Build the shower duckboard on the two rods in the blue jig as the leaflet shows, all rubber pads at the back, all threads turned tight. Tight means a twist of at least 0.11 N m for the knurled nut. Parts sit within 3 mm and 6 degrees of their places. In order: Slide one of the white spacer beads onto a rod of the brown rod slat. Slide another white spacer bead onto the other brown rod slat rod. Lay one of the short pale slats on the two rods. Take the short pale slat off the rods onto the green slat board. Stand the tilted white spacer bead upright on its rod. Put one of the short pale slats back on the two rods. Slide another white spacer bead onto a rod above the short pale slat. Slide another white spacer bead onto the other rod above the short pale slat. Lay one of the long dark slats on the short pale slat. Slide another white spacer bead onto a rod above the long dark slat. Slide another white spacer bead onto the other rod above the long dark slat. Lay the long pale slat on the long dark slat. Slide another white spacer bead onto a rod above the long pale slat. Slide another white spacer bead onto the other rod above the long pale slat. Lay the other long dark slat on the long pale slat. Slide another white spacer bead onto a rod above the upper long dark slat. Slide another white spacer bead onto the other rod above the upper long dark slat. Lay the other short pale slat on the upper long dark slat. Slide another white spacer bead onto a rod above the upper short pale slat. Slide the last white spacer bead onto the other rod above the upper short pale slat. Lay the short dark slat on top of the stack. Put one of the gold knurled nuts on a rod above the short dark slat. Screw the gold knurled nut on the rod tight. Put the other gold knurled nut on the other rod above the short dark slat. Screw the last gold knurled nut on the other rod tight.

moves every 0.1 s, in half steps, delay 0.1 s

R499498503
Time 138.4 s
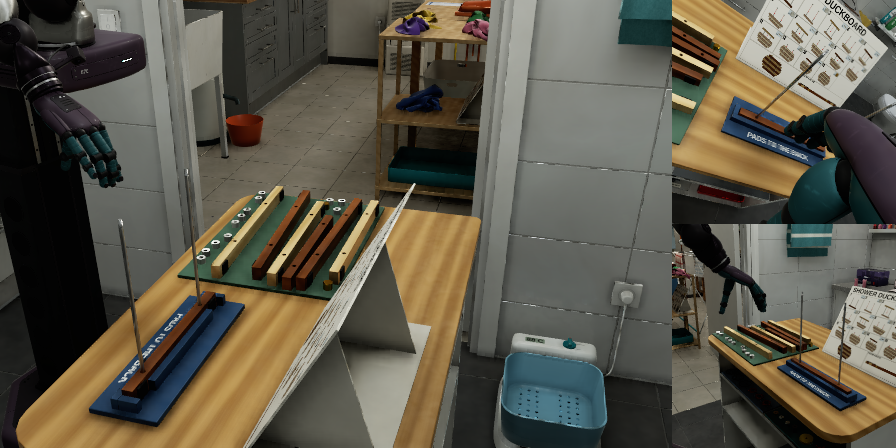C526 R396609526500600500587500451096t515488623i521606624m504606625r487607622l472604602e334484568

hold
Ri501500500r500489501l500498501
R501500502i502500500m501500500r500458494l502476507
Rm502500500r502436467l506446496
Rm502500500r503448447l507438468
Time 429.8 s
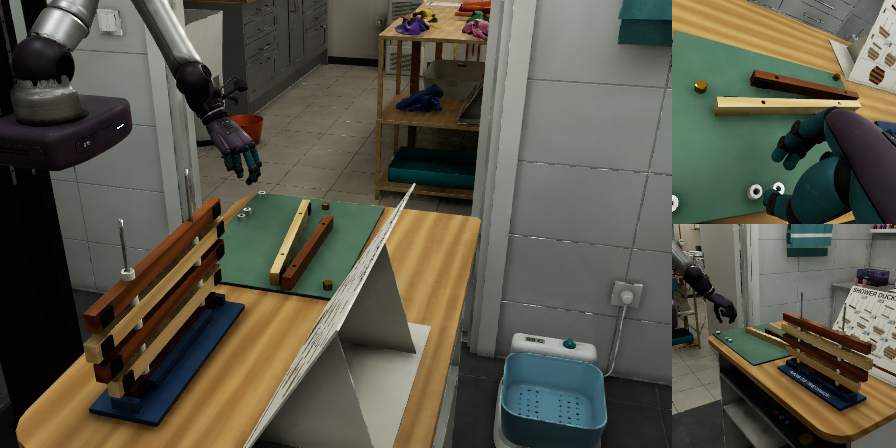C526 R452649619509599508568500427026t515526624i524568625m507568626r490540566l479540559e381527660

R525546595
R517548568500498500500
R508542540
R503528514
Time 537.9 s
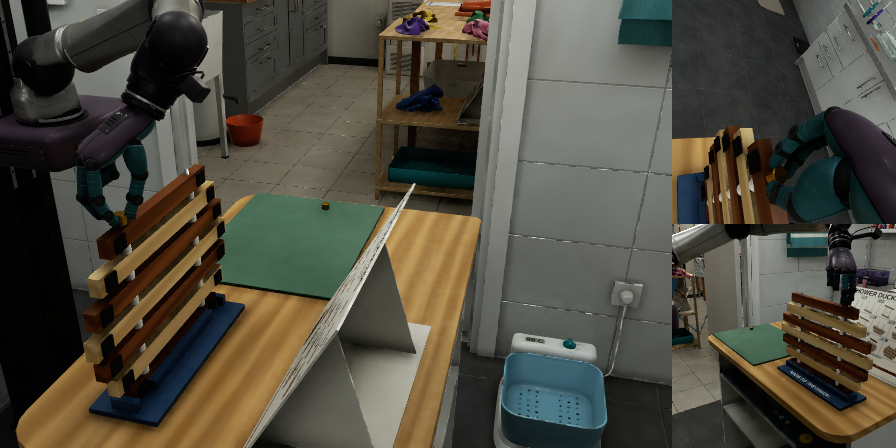C526 R429598458500600499412500453009t515535624i524559625m506558625r490543556l478542551e429552558

R500496504503556501500
R500496504503534501500
hold
hold
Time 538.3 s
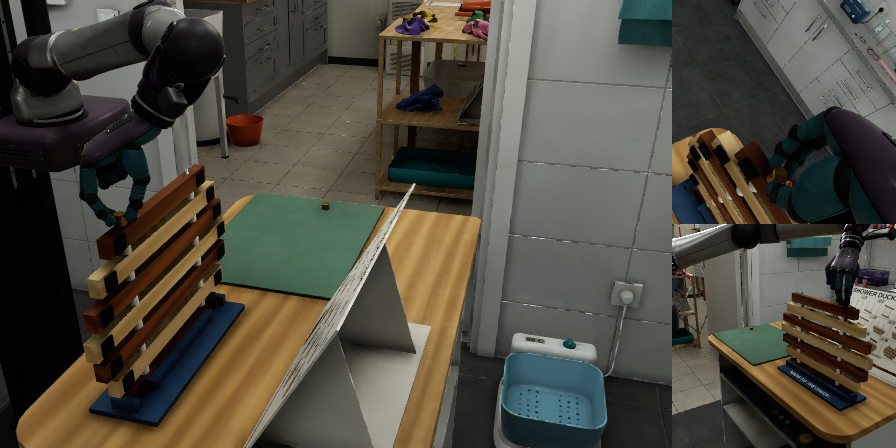C526 R429598458500600500401500484009t515535624i524559625m506558625r490543556l478542551e424556548

hold
hold
Rt501510497m500494497
Rt500504499i499498500m500497499
Rt500499500i500501500m500501500
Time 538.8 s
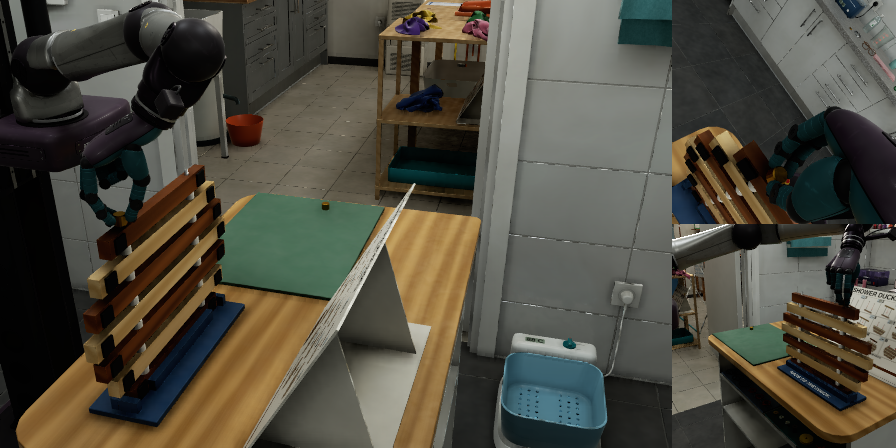C526 R429598458500600500401500485010t516534624i524560625m506558625r490543556l478542551e424556547

Rt500497500i500503500m500503500
Rt500495500i500504500m500505500
R497498503t500492500i500508500m500510500r500500503l501498502
Rt500494500i500508500m500508500r500499504l500499503
Ri500504500m500505500r500498507l501498506
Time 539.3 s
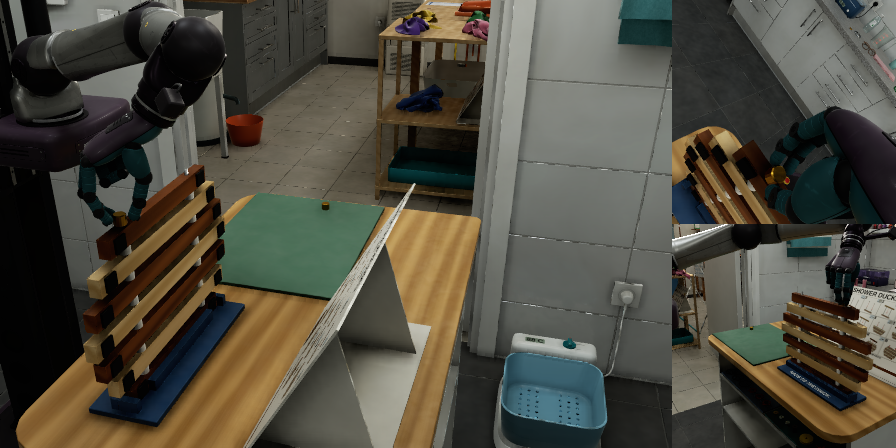C526 R429598459500600500401500484023t515528624i524566625m506566626r490543557l478541552e424556548

Rm500501500l500500504
R499488503500488500500r500501504l500500502
R499478503500470500500r500500502l500500502
R499476503499440498500r500500502e534466573
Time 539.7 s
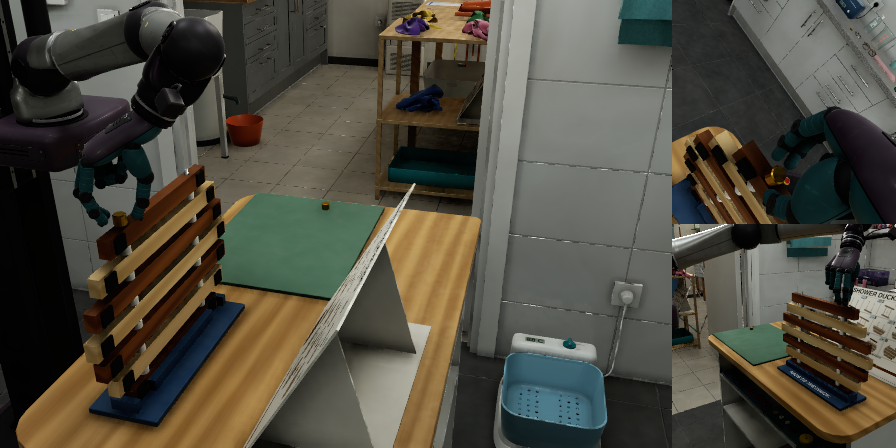C526 R429596458500600501403500477028t515526624i524569625m506569626r490542564l478540557e425554550

R497486503499412498500r500499502
R495492504498394501500l500500501
R496496506498386501500
R495498504498384501500
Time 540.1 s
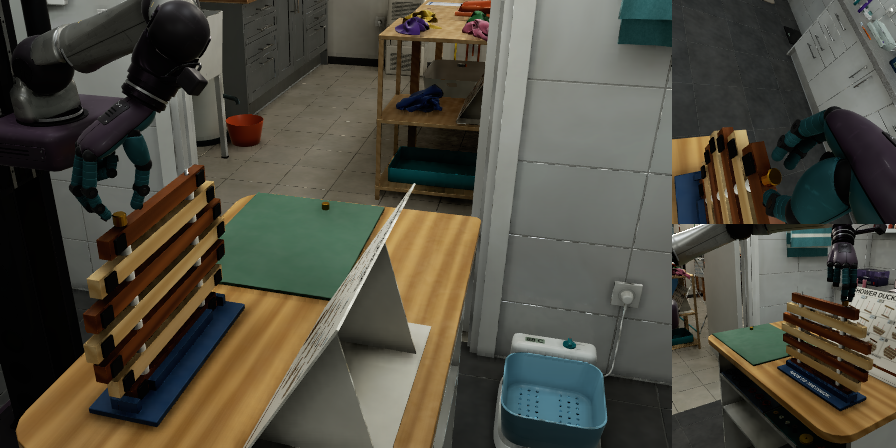C526 R429594459501600501433501426028t515526624i524569625m506569626r490541566l478540559e429543568

R494500502498384501500l501500501
R494502500497384499500e414380509
R494502502497384499500l501499501
R496500500497384499500
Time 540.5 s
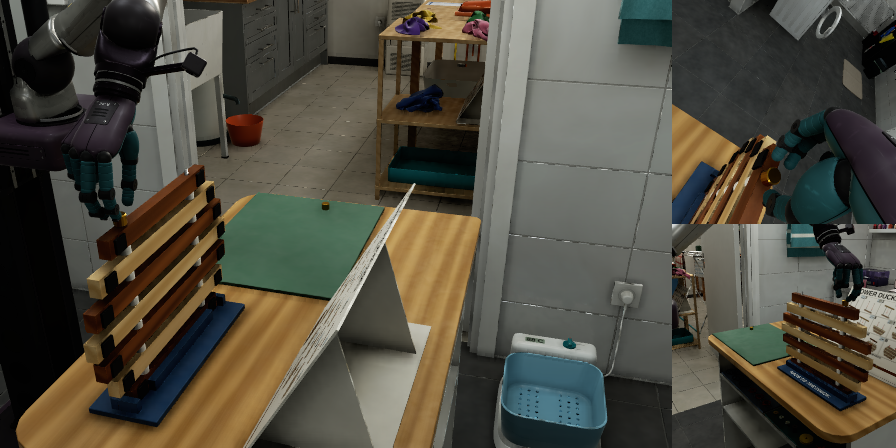C526 R429595459500600502491502400028t515526624i524569625m506569626r490541566l479540559e415522571

R497496499497386499500
R497492499497386497500e364450421
R499490498499386496500e388482416
R500490500499384496500e412508411
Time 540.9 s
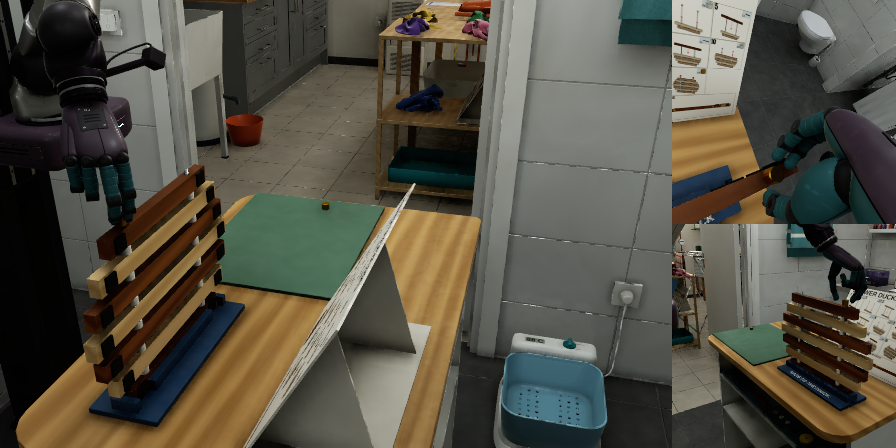C526 R428596459498600501558502419028t515526624i524569625m506569626r490541566l479539560e392511557

R499492498499382496500e434530407
R497496499500382496500e453550402
R497496497500382496500
R497496499503384497500
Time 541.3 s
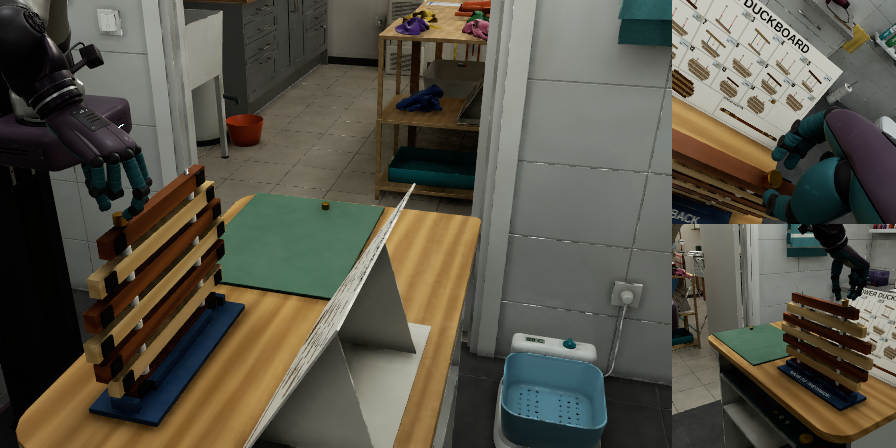C526 R429595458499600500598501479028t515526624i524569625m506569626r490541566l479539560e382518541

R496498500503384497500
R494502500502402499500
R492508501502426499500
R495512504502456499500
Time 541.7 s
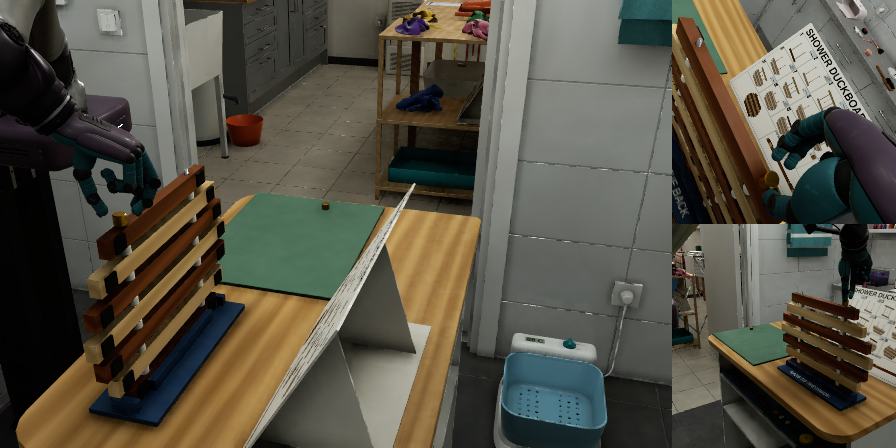C526 R429595457499600499590501544028t515526624i524569625m506569626r490541566l479539560e382536525

R497516503
R497512503
R497506503
hold
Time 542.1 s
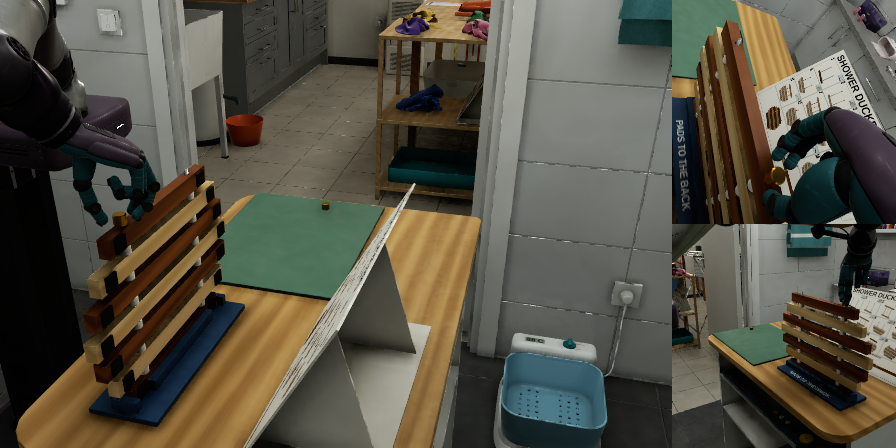C526 R428598458500600500583500556028t515526624i524569625m506569626r490541566l479539560e382540523

Rt500501500i500498500m500497500
Rt500504500i500495500m500494500
hold
R499498503i500495500m500494499
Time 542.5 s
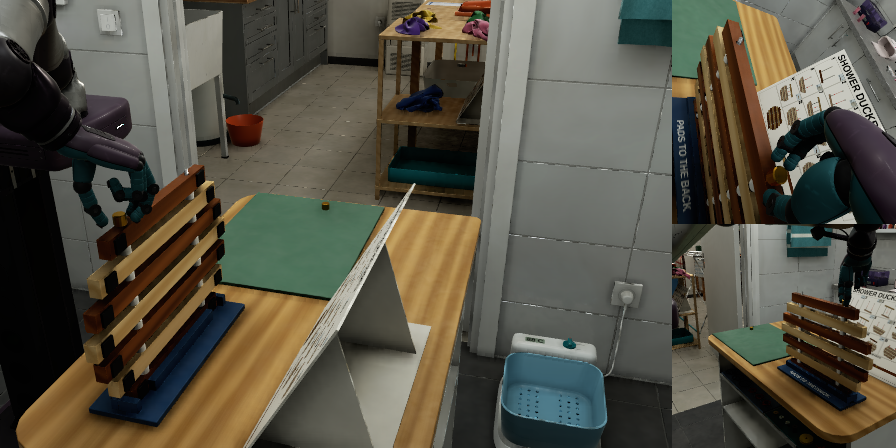C526 R428598458500600500583500556023t515528624i524566625m506565626r490541566l479539560e382540523

Rt500503500i500495500m500494499
Ri500495500m500495500
Rt500503500i500495500m500501500
Rt499503500i500496500m500502500
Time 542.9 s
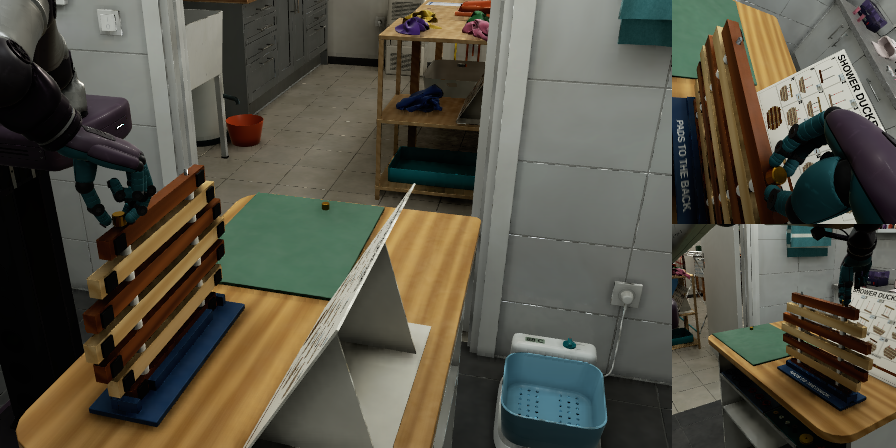C526 R428598458500600500583500556013t516531624i524560626m506559625r490541566l479539560e382540523

Rt499504500i499500500
Rt500501500i499498499m500498500
Rt501505498i499495498m500495499r500500498l500501498
Rt501506498i499494498r500500497l501500497
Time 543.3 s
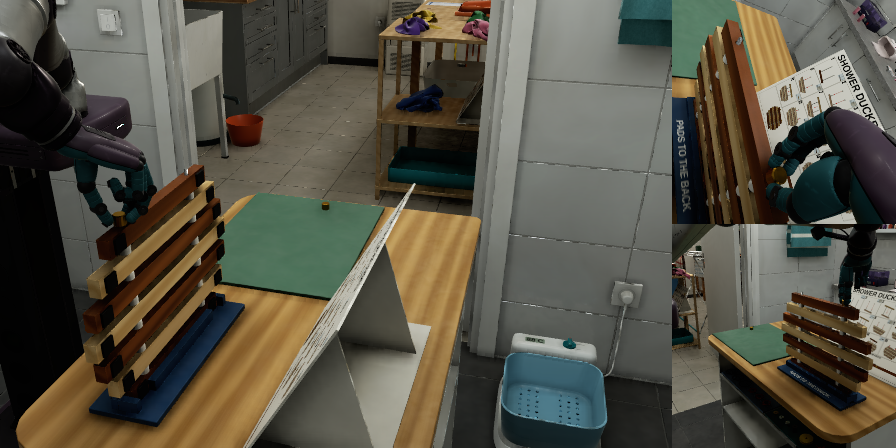C526 R428598458500600500583500555013t515532624i524560626m506560625r490541566l479539560e382540523

Rt501507498i499493498m500495498
R499498503500510500500t501509498r500500497l501500497
R497498503500522500500i499493498r500500497
R497498503500544500500l500500498
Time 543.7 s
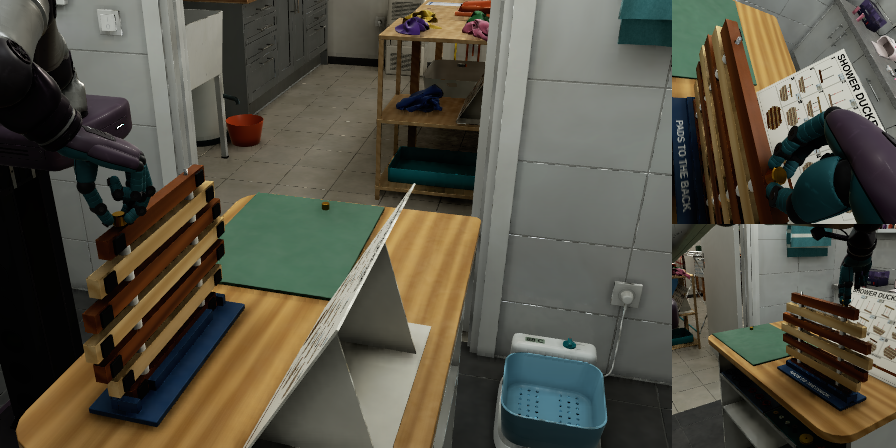C526 R429598458500600500586500551010t515533624i524559625m506558625r490540562l479539556e382538524

R497498503498564501500r500500497l500500498e498424552
R498498505498584501500
R498498505498598501500t503508498r500501497l500501498
R498498505500608500500t504509497i498494498l500501498
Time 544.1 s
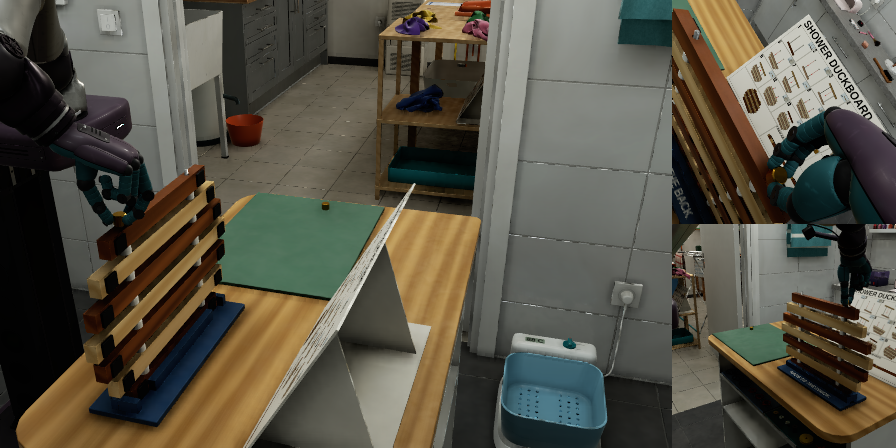C526 R429598458499600500599501513009t514534624i525558625m506558625r490540559l479539554e381523535

R498498505498610501500t504511497i498493498m500495498
R498498505498610501500t504512496r499501498l500501499e537444593
R498498505498610501500i498492497l500501499
R498498507498612501500t504512496m499494498
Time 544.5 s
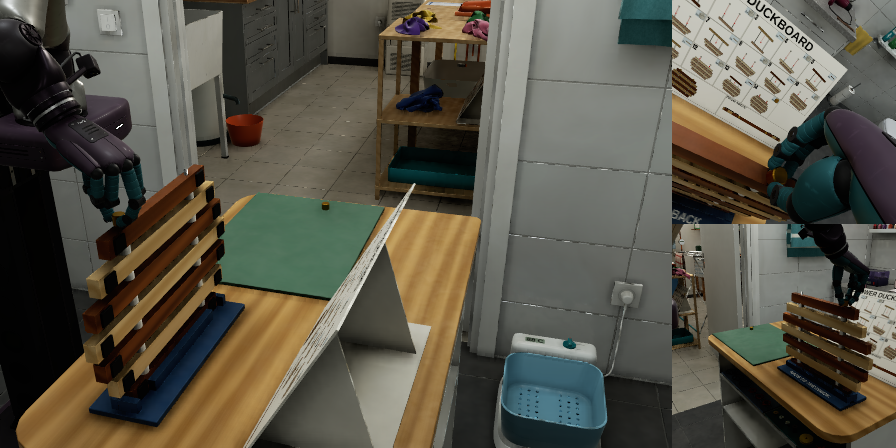C526 R428598458500600501585501447009t514534624i524558626m507558625r490541557l479541552e387512551

R500500506498612501500r500502499l500501499
R502500506498610501500e629534589
R504500505499610503500
R506498504499610503500
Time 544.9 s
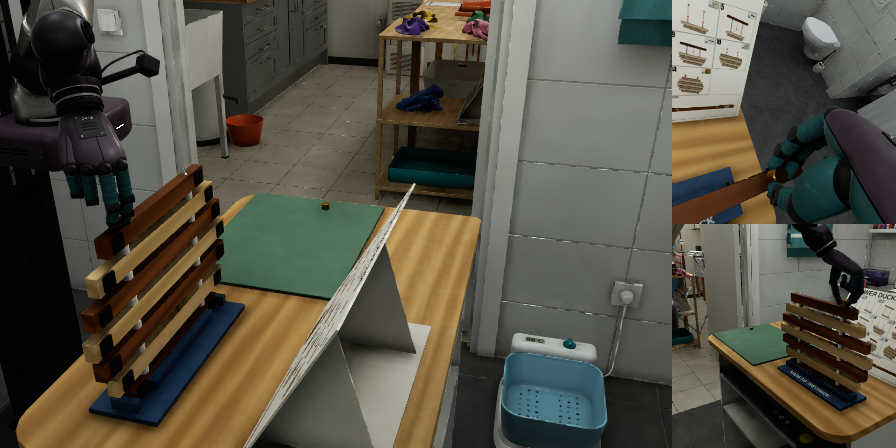C526 R428598458501600501522501402008t514534624i524557625m506557625r490543556l478542551e407516566

R506496504499612503500
R505496502499612503500
R503496503499612503500
R503496503500612504500
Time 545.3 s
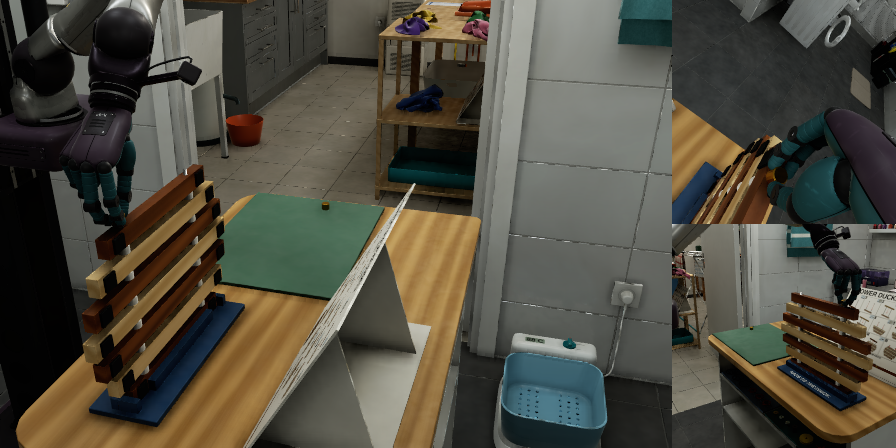C526 R428598458502600501462501408008t515534624i524558625m506557625r490543556l478542551e427537572

R503498503501612504500
R503498503501604502500
R501498502501594502500
R499498503501576502500
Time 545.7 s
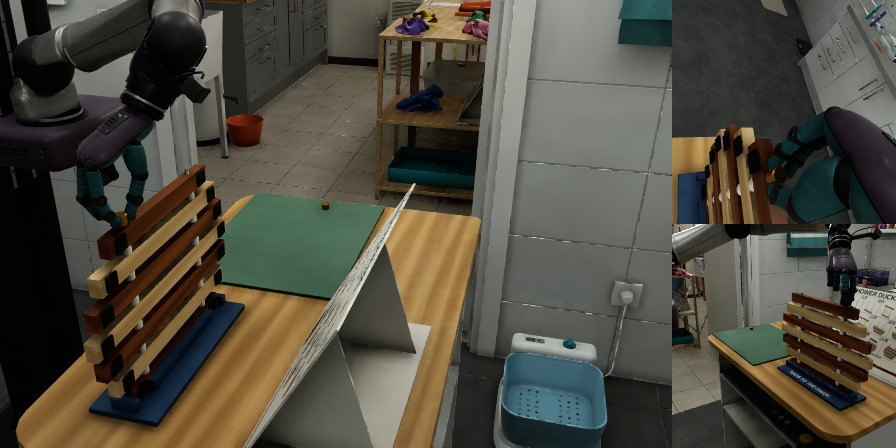C526 R429598458501600499412500452008t515534624i524558625m506557625r490543556l478542551e429552559

R497498503503558501500
R498496505503536501500
Rt504511496m500496498
Rt504508498i498494498m500498499
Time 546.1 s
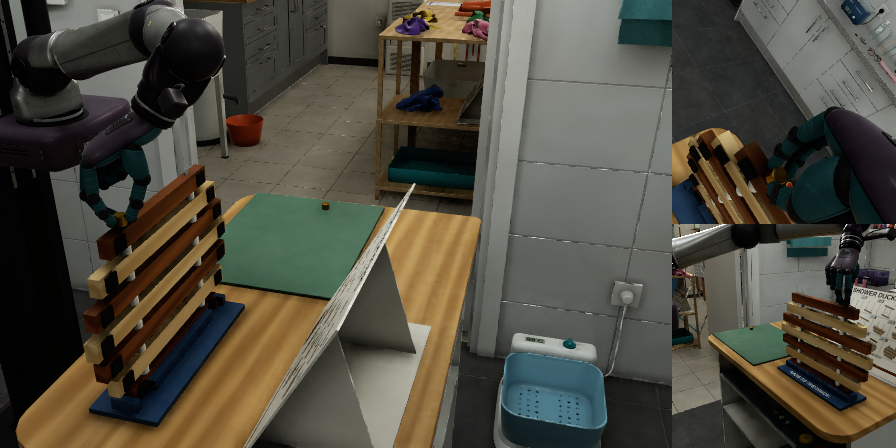C526 R429598458500600500401499484008t515534624i524558625m506557625r490543556l478542551e424556548

hold
hold
Rt501505498i499495498m500498499
Rt500501500i500499500m500499500
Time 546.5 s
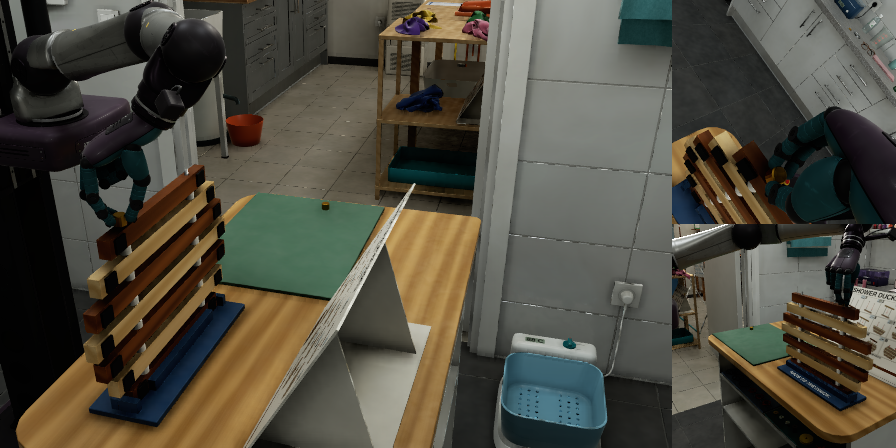C526 R429598458500600500401500485010t516533624i524559626m506558625r490543556l478542551e424556548

Rt500498500i500501500m500502500
Rt500497500i500503500m500504500
R499498503t500493500i500508500m500508500r500499501l500500501
Rt499493500i500509499m500510500r500498504l500498504
Rt499495500m500507500r500499503l500499503
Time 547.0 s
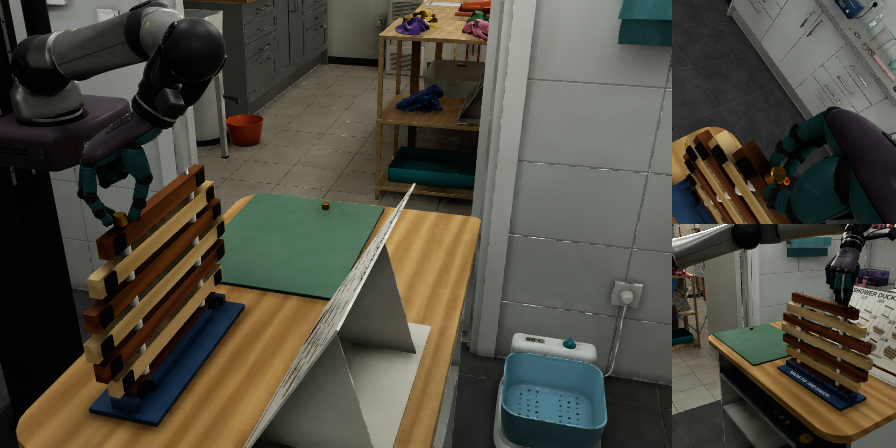C526 R429598459500600500401500484026t516526624i524568625m506567625r490542558l478541553e424556548

Ri500502500r500498506l500499504
R498496501500496500500r500499504
R499484503500482500500m501500500r500500504l501498504e513494523
R499474503499460498500r500500503e526480552
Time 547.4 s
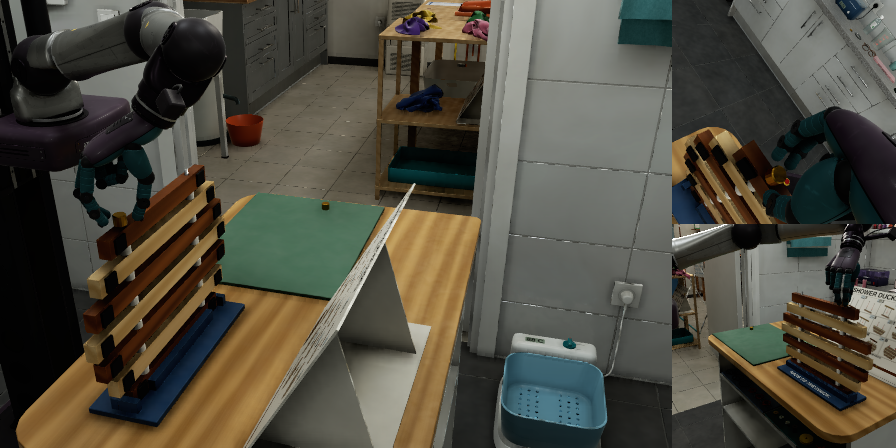C526 R429597458500600501403500478028t515525624i524569626m506569625r490541563l478539557e425555549

R497478503499428498500l501499503
R495488504499404498500r500500502
R496496506498388501500r500500502
R495498504498384501500
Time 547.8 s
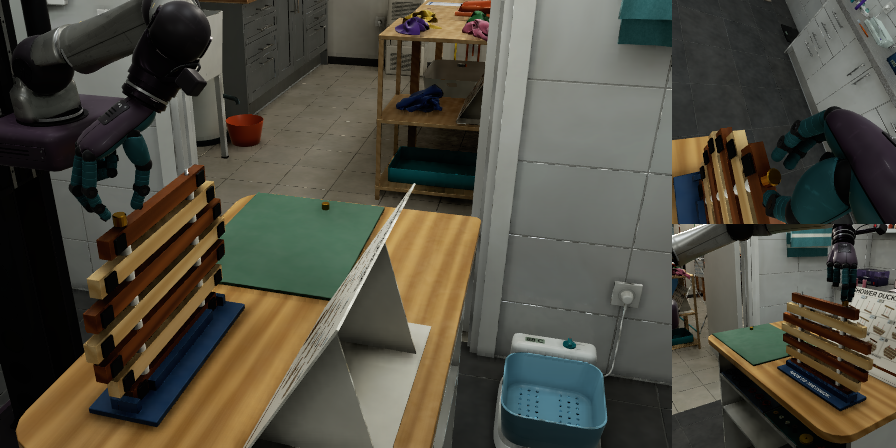C526 R429595458501600501425502433028t515525624i524568626m507568625r490541566l479539559e430546566

R495500504498384501500
R494500502498384501500e434386529
R496502501497384499500
R496500500497384499500
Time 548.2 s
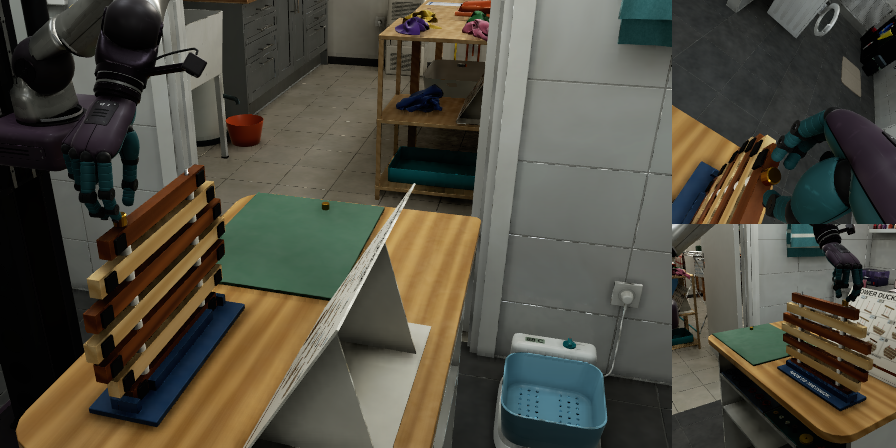C526 R429595459500600502489502401028t515525624i524568626m507568625r490541566l479539559e419526572

R496498500497386499500
R497494499497386499500e358430427
R500492500497386497500
R500492500499384496500
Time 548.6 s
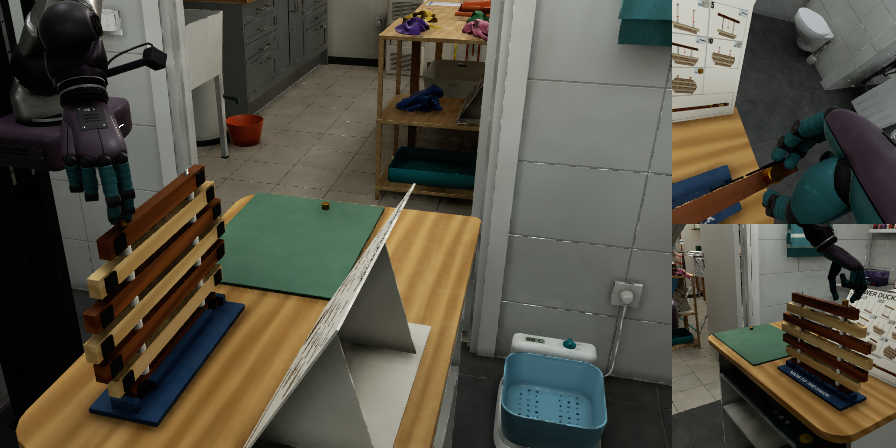C526 R428596459498600501564502423028t515525624i524568626m507568625r490541566l479539559e395512560

R499492498499382496500
R497492497500382496500e445538405
R497494497500382496500
R497496499500382496500
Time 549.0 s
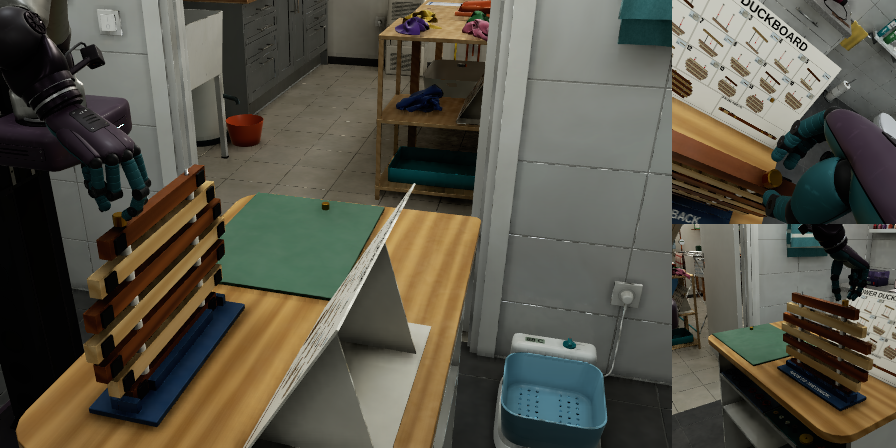C526 R429595458499600500597501477028t515525624i524568626m507568625r490541566l479539559e384517543

R497498499501384497500
R496498500501390497500
R494504502502412499500
R494510502502438499500
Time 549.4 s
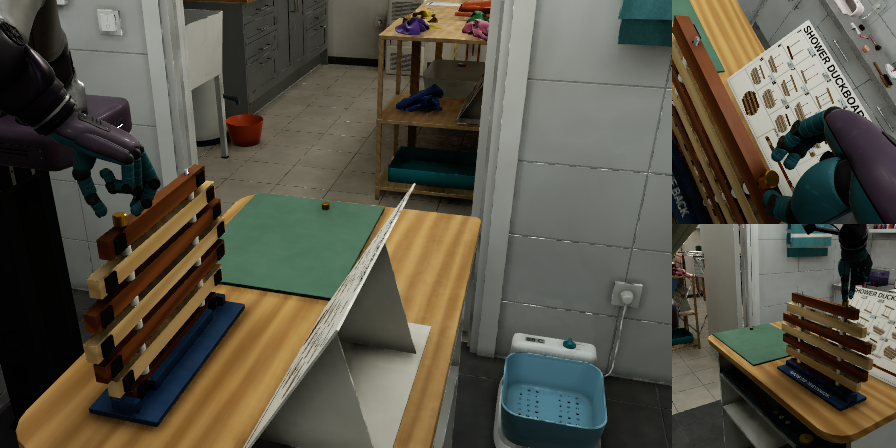C526 R429595458500600499590501543028t515525624i524568626m507568625r490541566l479539559e382533527

R495514504502466499500
R497514503
R497510503
hold
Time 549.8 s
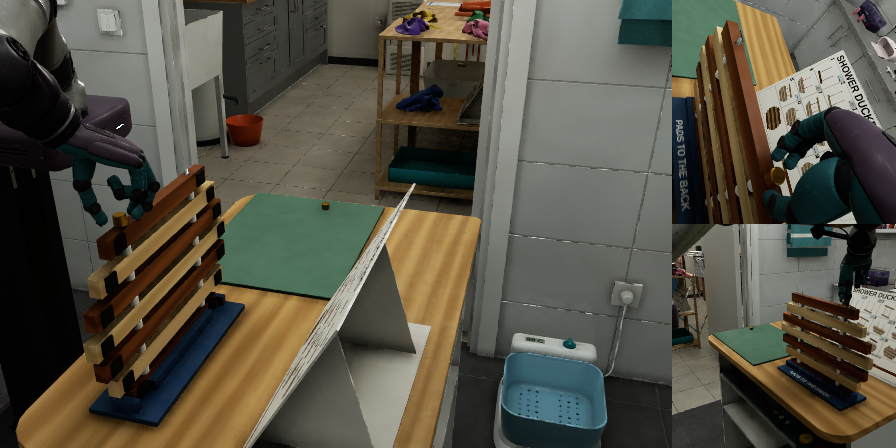C526 R428598458500600500583500556028t515525624i524568626m507568625r490541566l479539559e382540523

hold
Rt500503500i500494499m500495500
hold
Rt500503500i500494500m500495500
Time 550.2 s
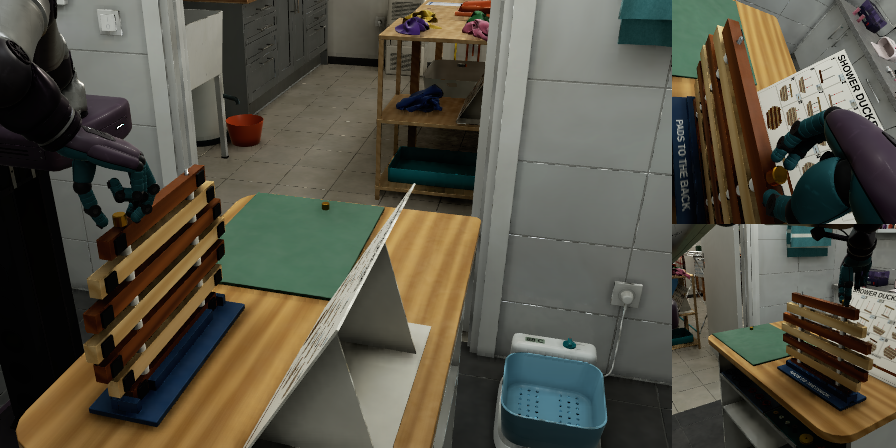C526 R428598458500600500583500556022t515527624i524564625m507565625r490541566l479539559e382540523

Rt500503500i500496500m500495500
Ri500496500m500495500
Rt500503500i500495500m500495500
Rt500503500i499500500m500496500
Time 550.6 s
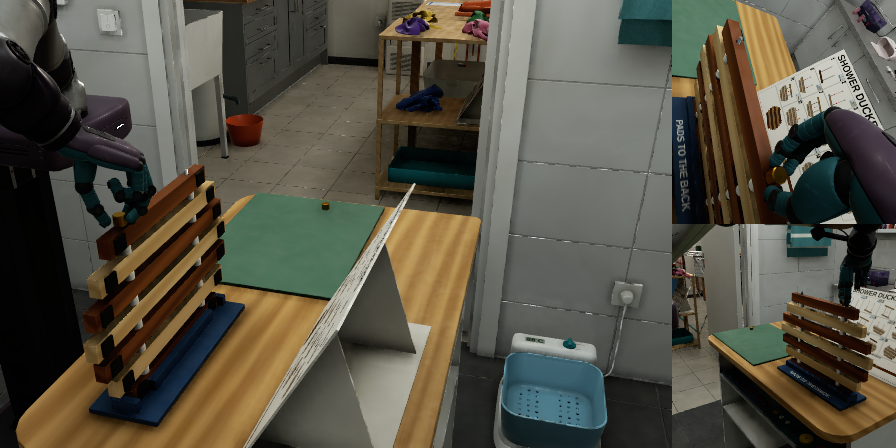C526 R429598458500600500583500556014t516530624i524560626m507559625r490541566l479539559e382540523

Rt500503500i499501500
Rt499503501m500499500
Rt499499501i500499500
Rt500504499i500496499m499496499r500500499
Rt501507498i499495499m499495498r500500497l500500497
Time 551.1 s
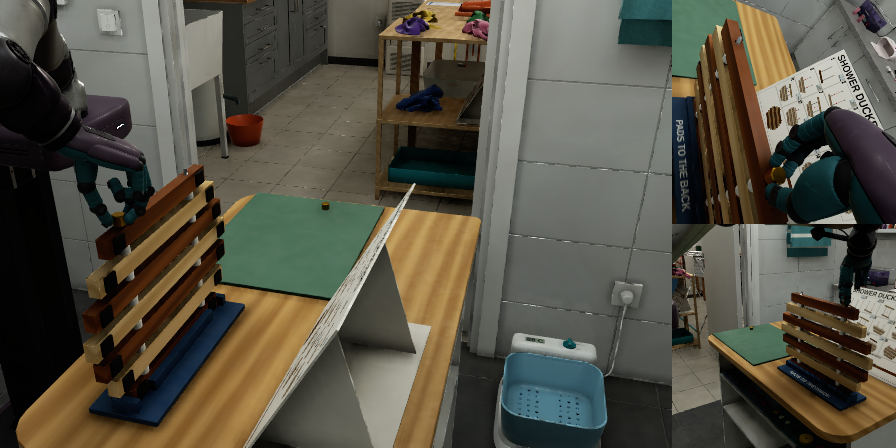C526 R428598458500600500583500556012t515532625i524561626m507558626r490541566l479539559e382540523

R499498503500502500500t501505498i499496499m500496498l501500497
R497498503500514500500t500506498i499496499m500497498r500500497
R497498503500532500500t500507497i499495498m500497498r500500497l501501498
R497496503500554500500l500500498
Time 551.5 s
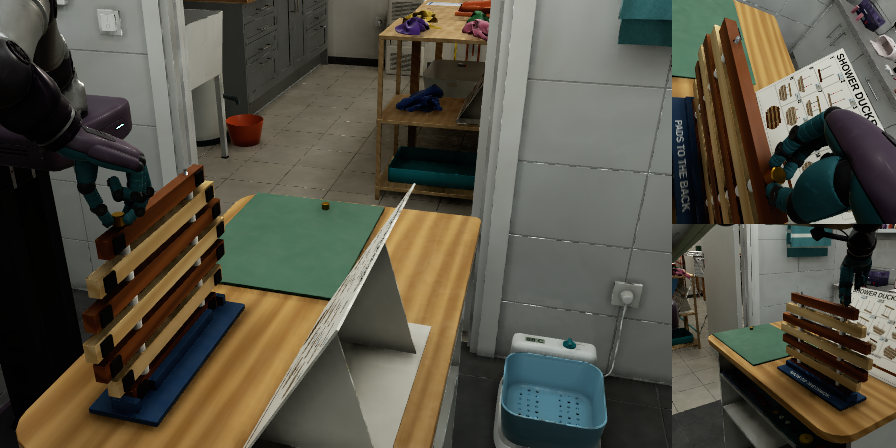C526 R428598458500600500586500551010t515533624i523560625m506557625r490541563l479539556e382537525

R498496505498572501500t501507498m500496499r500500497l500500498e501420559
R500496504498590501500r500500497l500500498
R498496505498602501500l500501498
R498496505500608500500t503510497m499496498r500501497l500501498
